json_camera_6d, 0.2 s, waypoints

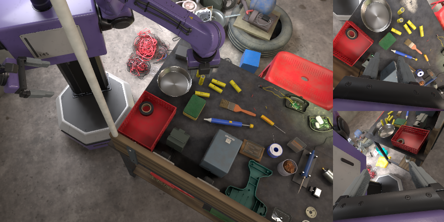R -387 -103 889, 69 1 72, 21 95 -22, 94. L 113 -127 923, 3 32 95, 100 -8 0, 42. Camera 1086, 4 -39 -92
{"right": {"position": [-0.387, -0.103, 0.889], "rotation": [0.692, -0.305, -0.654, 0.214, 0.952, -0.217], "gripper": 0.094}, "left": {"position": [0.113, -0.127, 0.923], "rotation": [-0.076, -0.942, 0.326, 0.997, -0.081, -0.001], "gripper": 0.042}}

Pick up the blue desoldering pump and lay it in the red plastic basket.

{"right": {"position": [-0.388, -0.103, 0.889], "rotation": [0.692, -0.305, -0.654, 0.215, 0.952, -0.217], "gripper": 0.094}, "left": {"position": [0.131, -0.090, 0.962], "rotation": [0.220, -0.953, 0.206, 0.961, 0.176, -0.214], "gripper": 0.042}}
